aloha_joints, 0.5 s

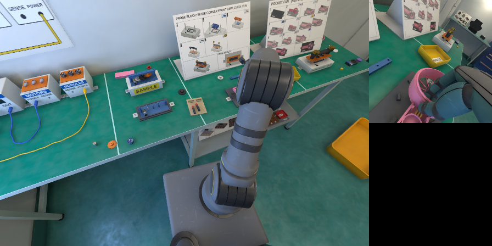R joints 20 26 -15 99 -39 25 84, 484 -330 68, 23 -2 -97, 16 -99 6, 2, tips 13 33 105, 17 47 105, 4 46 105. Torso joints 444. Base. Camera 7 142 602, 52 -13 -84, -23 -97 0
[0.357, 0.448, -0.253, 1.726, -0.685, 0.442, 1.475, 0.02, 0.013, 0.033, 0.105, 0.017, 0.047, 0.105, 0.004, 0.046, 0.105, 0.444, 0.000, 0.000, 0.000]

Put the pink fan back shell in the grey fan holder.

[0.376, 0.448, -0.258, 1.780, -0.696, 0.323, 1.475, 0.00, 0.012, 0.041, 0.102, 0.018, 0.043, 0.103, 0.004, 0.041, 0.102, 0.444, 0.000, 0.000, 0.000]
